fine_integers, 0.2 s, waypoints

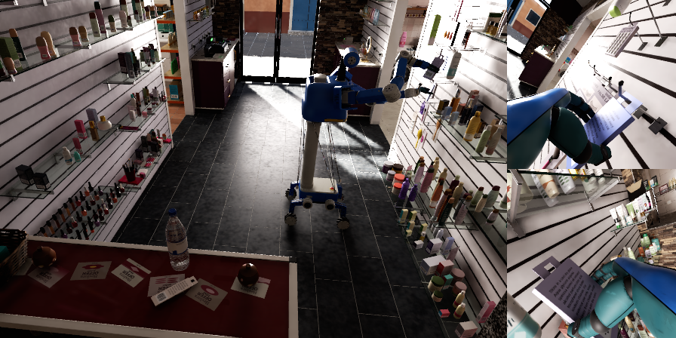R 638 -191 1508, 87 31 -38, 34 -94 0, 79, tips 16 0 124, 21 93 126, 5 94 124. L 812 142 1237, 99 -2 -16, -2 -100 -3, 55, tips 15 -10 124, 21 -80 125, 4 -80 125. Base. Camera -383 -2598 2113, -8 84 -53, 99 10 1
63805,-19109,150836,-24288,-4199,-16225,7879,1555,-2,12432,2127,9336,12550,462,9420,12445,81167,14181,123735,-23890,514,-20307,5451,1529,-1044,12421,2058,-7965,12528,415,-8025,12518,0,0,0

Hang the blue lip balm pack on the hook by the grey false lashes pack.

63798,-19114,150878,-24284,-4205,-16228,6397,1617,1707,12503,2113,8106,12653,501,8917,12418,81848,13976,123645,-23337,-29,-20735,3965,1641,-2727,12229,2098,-6865,12390,430,-7427,12416,11,18,5
